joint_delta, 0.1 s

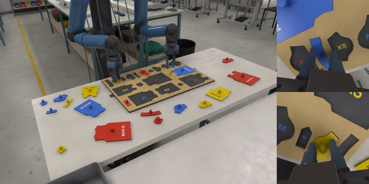R joints -6 -35 133 0 -98 -14, 221 -202 26, 0 0 -100, 33 -94 0, 30. L joints -10 -14 120 0 -106 -43, 342 171 27, 0 0 -100, -80 -60 0, 30. Torso joints 746. Base. Camera 1100 -909 630, -60 60 -53, 73 68 -4

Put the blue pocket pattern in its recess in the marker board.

R504504530500466496500 L500505526500469500500 B500500500
